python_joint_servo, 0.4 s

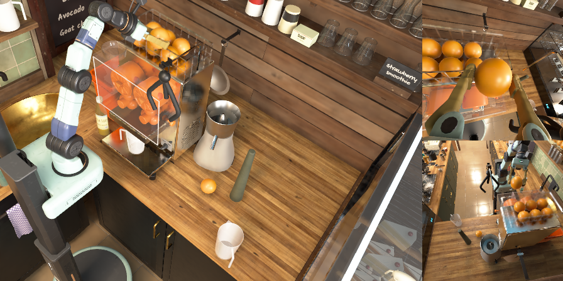R joints -10 16 35 -25 80 -160, 455 -20 1562, 76 -28 -59, -31 -95 6, 65. Torso joints 985. Camera -301 -710 2264, 57 31 -76, 61 -78 13
arm.servo_j([-0.183, 0.284, 0.614, -0.432, 1.397, -2.794])
arm.gripper.move(0.065)
torso.move(0.985)

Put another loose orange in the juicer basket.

arm.servo_j([-0.091, 0.452, 0.588, -0.471, 1.072, -2.893])
arm.gripper.move(0.060)
